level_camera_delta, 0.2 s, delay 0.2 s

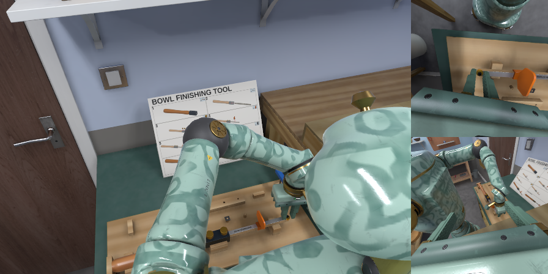R 430 395 408, -91 40 -4, -6 -4 100, 110. L 223 731 503, 0 100 0, -99 0 -11, 16. Base. Camera 1664, -2 64 77, 100 3 0

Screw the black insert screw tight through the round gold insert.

R500500500 L500500500500396500500 B500500500
